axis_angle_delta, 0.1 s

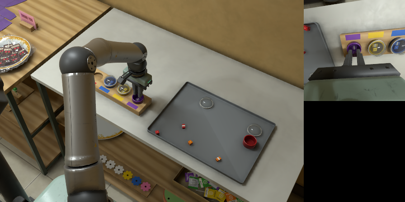R 565 199 68, 0 0 -100, 4 100 0, 13. Base. Camera -213 -367 1181, 54 34 -77, 55 -84 1

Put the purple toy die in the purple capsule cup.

position: 0.2 -0.1 -1.7; gripper: 0.8
base: 0.0 0.0 0.0
